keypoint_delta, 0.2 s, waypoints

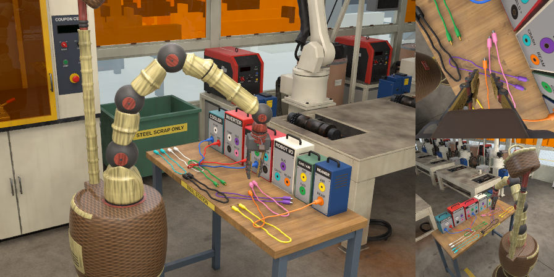R 200 834 1925, -6 98 18, 99 4 12, 29. Base. Camera 958, 0 34 94, 100 -1 0

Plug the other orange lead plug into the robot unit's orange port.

R491526536519504486485502482 B500500500
